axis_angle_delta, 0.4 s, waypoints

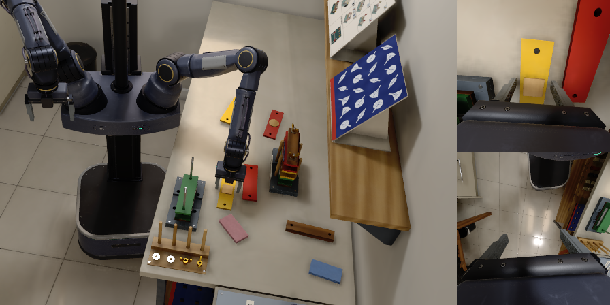R 392 -212 382, 0 0 -100, 0 100 0, 110. L 413 398 16, 0 0 -100, 28 96 0, 72. Base. Camera 1623 23 1535, -66 19 -72, 15 98 13

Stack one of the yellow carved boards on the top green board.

right position: 0.0 0.0 0.0
left position: 0.0 0.0 -0.3; rotation: 0.53 -0.84 0.13 0.5; gripper: 4.0
